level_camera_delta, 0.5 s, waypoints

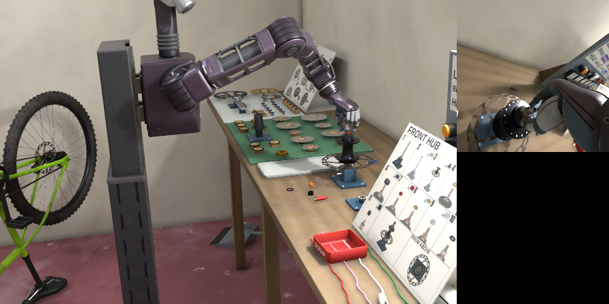R 333 497 1730, 0 100 0, 85 0 -53, 14, tips 13 21 105, 13 58 106, 5 37 63, -8 34 55, -18 33 50. Base. Camera 673, -2 30 95, 100 6 0

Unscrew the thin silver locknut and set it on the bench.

R500500499500501500490t500507500i501494500m500500500l500500500 B500500500
